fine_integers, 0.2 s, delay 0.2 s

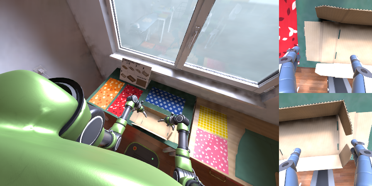R 435 -81 101, 0 0 -100, -1 -100 0, 126, tips 0 -75 145, 12 74 147, -12 75 146. L 427 199 96, 1 0 -100, -1 -100 0, 126, tips 0 75 146, 12 -74 147, -12 -74 147. Base. Camera 97 33 1010, 50 25 -83, 45 -89 0
43512,-8121,10144,-31393,82,-44,12610,0,-7491,14509,1151,7383,14653,-1152,7456,14648,42730,19910,9629,-31387,88,-90,12610,0,7531,14556,1151,-7403,14670,-1152,-7426,14653,0,0,0

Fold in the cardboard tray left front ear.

43504,-4432,8176,-31390,79,-56,12610,0,-7473,14494,1152,7373,14660,-1151,7446,14655,35868,24009,9369,-31384,85,-95,12583,0,7443,14571,1152,-7338,14649,-1151,-7339,14684,-5,4,1
